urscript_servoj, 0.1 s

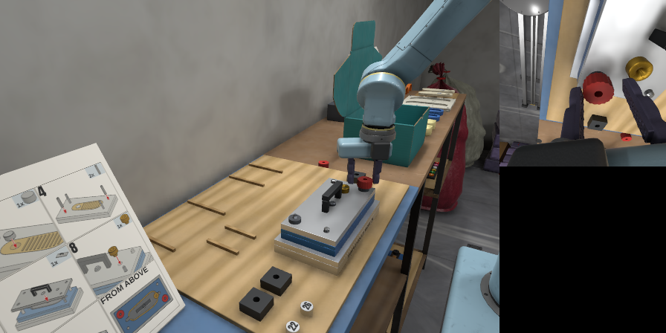R joints 71 25 61 137 -50 43 -110, 365 -116 104, -1 -1 -100, 88 48 -1, 41. Torso joints 517. Camera 194 570 432, 54 -74 -40, -82 -57 -5
servoj([1.2321, 0.4369, 1.0585, 2.3887, -0.8671, 0.7515, -1.9159])
rq_move(109)
set_torso([0.517])

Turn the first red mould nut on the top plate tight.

servoj([1.2302, 0.4455, 1.0658, 2.3832, -0.8803, 0.7605, -1.9646])
rq_move(162)
